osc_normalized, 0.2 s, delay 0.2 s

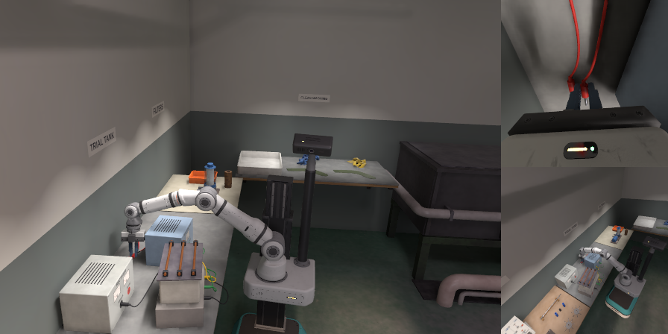R 173 -680 33, 19 4 -98, -21 98 0, 13. Base. Camera 1695 119 1048, -94 -14 -31, -16 99 4

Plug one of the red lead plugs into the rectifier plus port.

[-0.002, 0.001, 0.181, 0.000, 0.000, 0.000, 1.00, 0.000, 0.000, 0.000]
